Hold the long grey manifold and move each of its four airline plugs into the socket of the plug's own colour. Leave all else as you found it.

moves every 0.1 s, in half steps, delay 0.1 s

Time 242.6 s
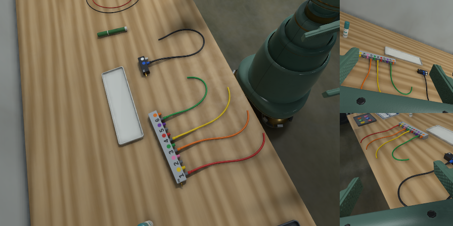C567 R512628407492536407401491505110e559620516 L559598312403519484480479596110e682608317

hold
R498504488504500502500 L490508498
R495510473508502504500 L474520494
R490516451515504505500 L454534489500500497500
R486522434519506507500 L440546485501502492500
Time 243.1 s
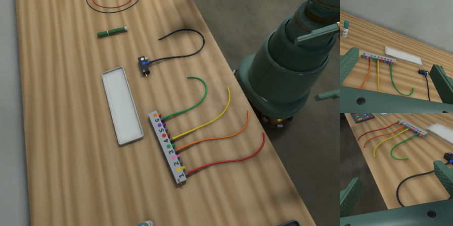C567 R511630401489541409401488506110e555621510 L553603311403519484480479596110e676611317

R482520423522508510500 L430550483501504486500e430512486
R481516422520510512500 L428550483503504482500e423506484
R480514420520510512500 L427550486502504477500
R478510422520510512500 L432548487502504475500
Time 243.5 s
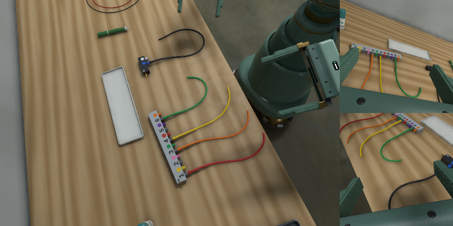C567 R506634384480553418403479510110e547623492 L537614308406532487480481596110e659612313

R478506427518510511500 L443542488504506473500
R483504433515510511500e463476432 L454536492504506473500
R487500438515508511500e420430458 L462532493501504476500
R486500446512508511500e392386471 L471530496502504480500
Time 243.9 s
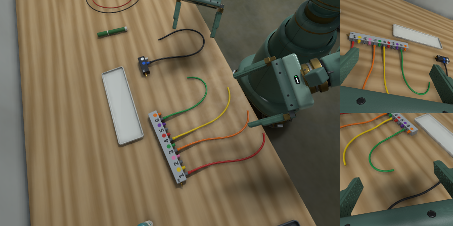C567 R502635368470560426406469513110e536616477 L526623305413549491480483597110e645608310

R485504458509508508500e396360467 L476528497503504482500
R486506465509508508500e417356452 L479526497501502483500
R487506469511508507500e444366437 L482526497500502484500
R489508475510506505500e466374429 L486526499501502486500
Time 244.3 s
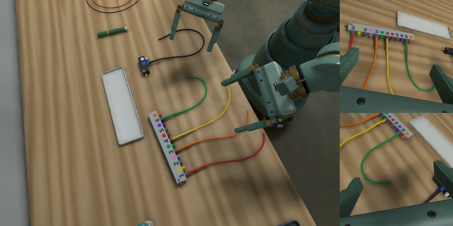C567 R499637359461563433409462517110e518587467 L521629305420560494481485597110e637607310

R485506489507506505500e482388439 L492520499501502489500
R488502502e493436467
L501500502
hold
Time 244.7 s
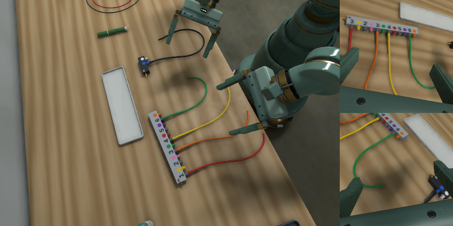C567 R496637358458564435410460518110e516572459 L520632305423564495481485597110e634606311

R501500502
hold
hold
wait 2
R500498500 L502498499
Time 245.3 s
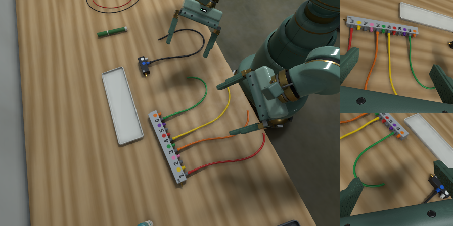C567 R496638358458564435410460518110e516572459 L520632304423564494481485597110e634606311

hold
Re496498498 Le499506498
Re494502500 Le498512494
R501498502e493506501 L501498502e498514491
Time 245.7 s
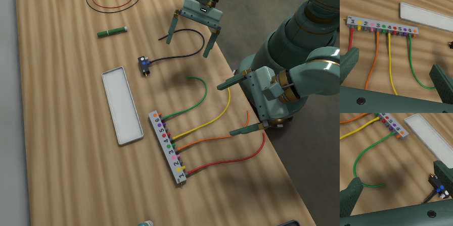C567 R496638358458564435410460518110e515572459 L520632304423564494481485597110e634607310

Re491506502 L500496500e497516490
Re491508502 Le495520491
Re488510502 Le495522488
Re488510502 L501496502e494524484
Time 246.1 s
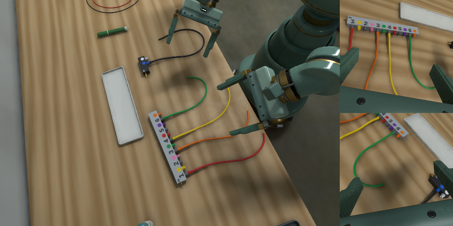C567 R496637358458564435410460518110e513574460 L520632304423564494481485597110e633611308

R500498500501500502500e487512503 Le494526484
R500496500e487512503 Le491526484
Re487514503 Le491526484
Re487514503 Le491526484
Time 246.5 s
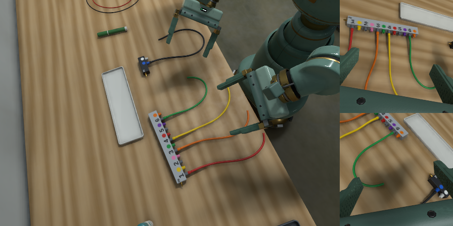C567 R496637358458564436410459518110e510577461 L520632304423564494481485597110e631617304

Re487514503 Le490526485
Re487514503 Le489526483
Re487514503 L500498500e489526483
R503500500e488514502 Le489524483
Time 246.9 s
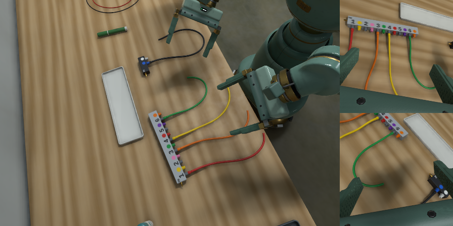C567 R496637358458564436410459518110e508580461 L520632304423564494481485597110e629623301

Re488514502 Le489524483
Re488516502 Le486524483
Re491514502 L501500502e488522486
R500500500e493512501 Le490518488
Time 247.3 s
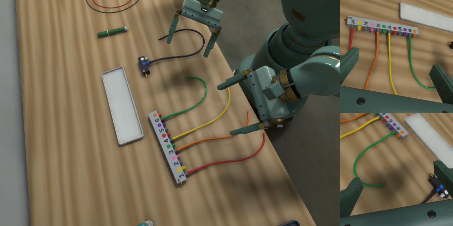C567 R496637358458564436410459518110e505584462 L520632304423564495481485597110e627628297

Re493510501 L500500500e492512491
Re496508501 Le494510492
R500500500
Re497504500 Le497506497
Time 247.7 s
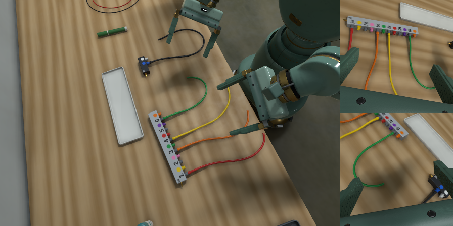C567 R496638358458564436410459518110e504585462 L520632304423564495481485597110e625630296

hold
hold
hold
hold
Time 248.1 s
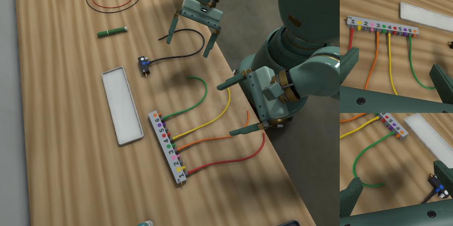C567 R496637358458564436410459518110e504585462 L520632304423564494481485597110e625631295

hold
L501500502
R501498502 L501498502
Re498502501 Le497504497
Re496506501 Le495508494
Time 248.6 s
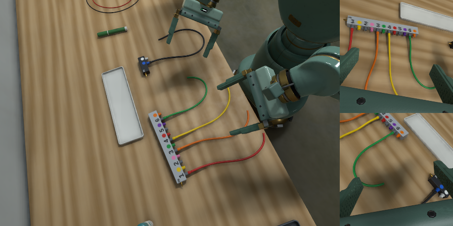C567 R497637358458564436410459518110e504586462 L520632304423564495481485597110e625631295

Re496508501 Le492512491
R500496500e494508502 Le491512489
Re493512501 L501496502e488514489
Re493512501 L503496500e487516488
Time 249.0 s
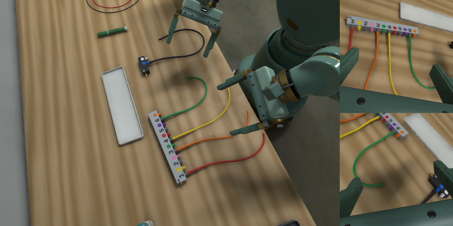C567 R496637358458564436410459518110e503588462 L520632304423564495481485597110e623634293

Re493514501 Le484516485
Re491516502 Le483518483
Re490518501 Le481518484
Re490518501 L501496502e481516484
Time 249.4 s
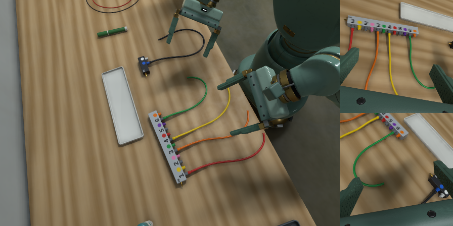C567 R496637358458564436410460518110e501592462 L520632304423564495481485597110e619638290

Re492518499 Le481516484
Re492520499 L501498502e481516484
R501498502e492520499 Le481516484
Re492520499 Le480516486
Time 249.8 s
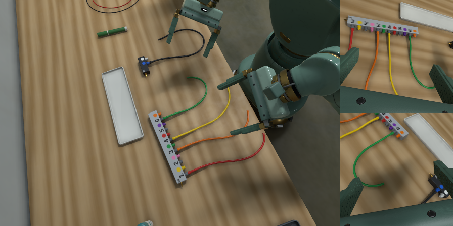C567 R496637358458564436410459518110e499596462 L520631304423564495481485597110e615641286

Re492520499 L501500502e480516486
Re493520498 Le480514486
R500500500e493520498 Le480514486
Re493520498 Le481512487
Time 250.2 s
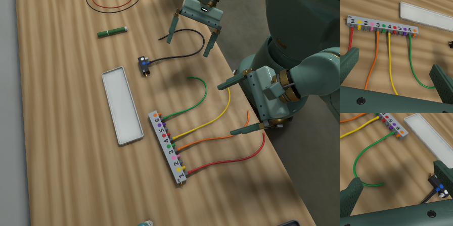C567 R496637358458564436410459518110e497600462 L520632304423564495481485597110e611644283

R501500502e493518498 L500500500e485510489
R503500500e496514498 Le488508492
Re497508500
L501500502
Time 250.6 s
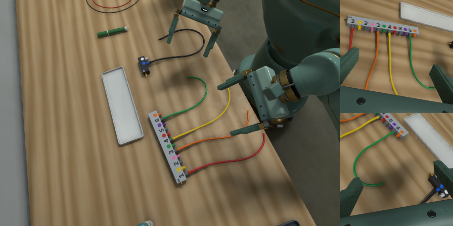C567 R497637358458564436410459518110e496603462 L520632304423564495481485597110e608646281

R500502500e496508498 L501502502e496506498
hold
R500502500
hold
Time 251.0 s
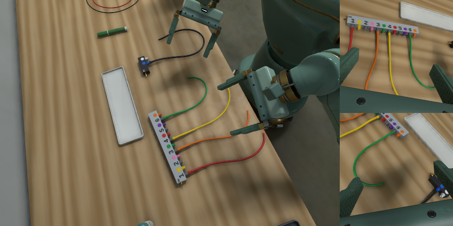C567 R496638358458564436410460518110e496604461 L520632304423564495481485597110e607647281

hold
L500500500
R499502498500498500485 L500502500499500498460
R496504493499494496500 L496508501499500493460
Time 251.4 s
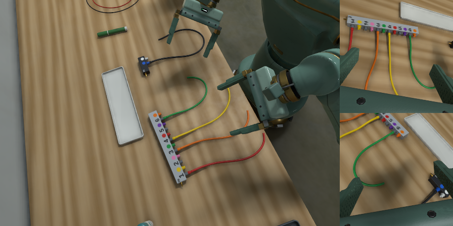C567 R496638358458564435410459518098e496604461 L520632304423564494481485597095e607647281

R491508484498488491500 L490514501501500486460
R477518467496482485500 L477524498500502479460
R466520450494478481500 L466530497499502474460
R461522441496476480500 L456532495499500472485
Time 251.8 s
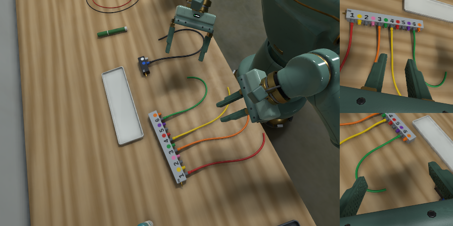C567 R492641351473566430405469507095e492612460 L515637304434575495480488597015e600643283

R458522438496476483500 L454530495499500472500
R456524435494476481500 L451532495498500473500
R454526434494478481500 L448534492498500473500
R457528434496478483500 L448536492499500474500
